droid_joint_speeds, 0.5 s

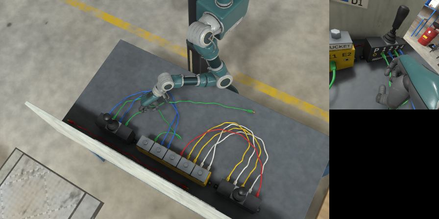R joints 22 -10 113 134 -7 -72 7, 17 -523 107, 18 -21 -96, -54 -84 8, 13, tips 17 27 107, 17 67 108, 6 43 74, -10 40 66, -22 40 59. Torso joints 781. Base. Camera 649 -834 1760, -32 21 -92, 70 71 -9

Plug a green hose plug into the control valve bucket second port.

[-0.01, 0.02, 0.00, -0.01, 0.01, -0.01, 0.00, 0.86, 0.000, 0.000, 0.000, 0.000, 0.000, 0.000, 0.000, 0.000, 0.000, 0.000, 0.000, 0.000, 0.000, 0.000, 0.000, 0.000, 0.006, 0.002, 0.001]
